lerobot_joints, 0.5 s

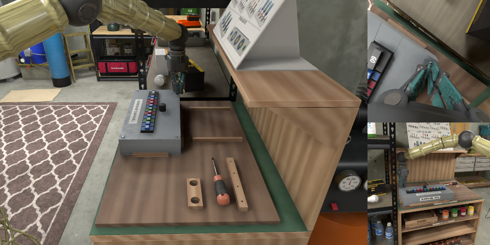R joints 114 -11 32 51 -27 -66 131, 929 144 96, 0 0 -100, 99 -11 0, 8. Torso joints 644. Camera 472 -842 558, 38 77 -50, 90 -44 1
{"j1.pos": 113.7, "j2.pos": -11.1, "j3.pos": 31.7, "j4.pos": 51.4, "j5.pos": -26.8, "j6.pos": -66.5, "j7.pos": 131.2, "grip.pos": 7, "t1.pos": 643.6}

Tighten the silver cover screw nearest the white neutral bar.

{"j1.pos": 116.0, "j2.pos": -14.3, "j3.pos": 24.7, "j4.pos": 53.0, "j5.pos": -17.5, "j6.pos": -64.8, "j7.pos": 163.3, "grip.pos": 0, "t1.pos": 643.1}
